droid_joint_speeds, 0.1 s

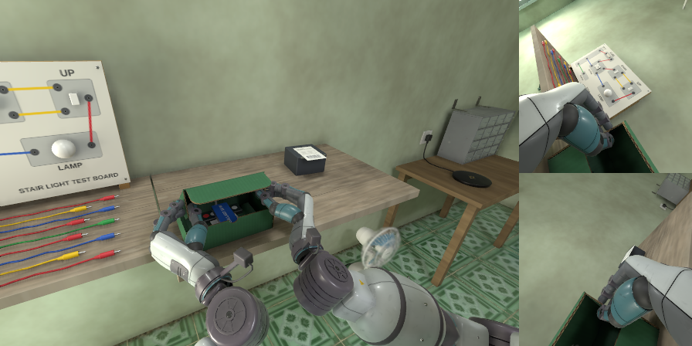R joints 66 28 -47 126 -46 -75 152, 773 -67 919, 90 43 10, 42 -90 9, 3, tips 22 46 154, 30 70 156, 6 68 154. L joints 61 30 -39 128 -45 -73 150, 772 131 924, 93 -36 10, -35 -93 -10, 5, tips 22 -45 153, 30 -71 155, 6 -70 154. Torso joints 242. Base. Camera 298 191 1250, 79 -40 -46, -44 -90 2

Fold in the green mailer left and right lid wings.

[0.00, 0.00, 0.00, 0.00, 0.00, 0.00, 0.00, 1.00, 0.000, 0.000, 0.000, 0.000, 0.000, 0.000, 0.000, 0.000, 0.000, -0.03, 0.02, 0.01, 0.03, 0.00, 0.00, 0.00, 0.92, 0.000, 0.011, 0.000, 0.000, -0.030, -0.001, 0.000, -0.022, 0.000, 0.000, 0.000, 0.000, 0.00]
